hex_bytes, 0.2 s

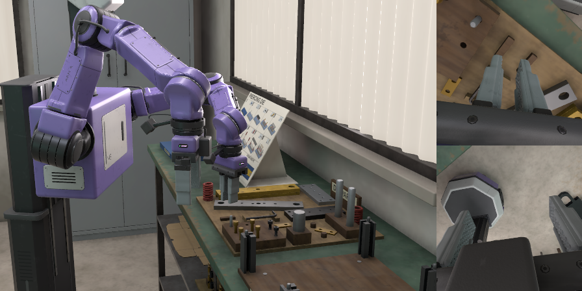R -62 382 1113, 0 100 0, -15 0 -99, 94. L 29 527 1479, -1 100 1, -66 -1 76, 20. Base. Camera 1404, 0 25 97, 100 0 0

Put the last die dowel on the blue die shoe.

8018048028008008000008C16E48287F97FA8C8CAC800800800
